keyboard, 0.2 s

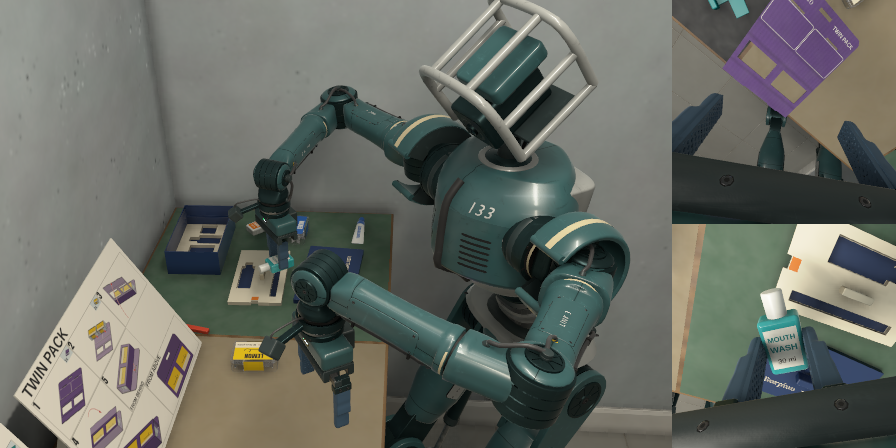R -142 944 1345, 1 100 0, -51 0 86, 35. L -32 804 802, 0 100 0, -43 0 90, 110. Base. Camera 1061, -1 54 84, 100 2 0

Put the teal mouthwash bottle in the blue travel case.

R> a32 w38 e6 x35
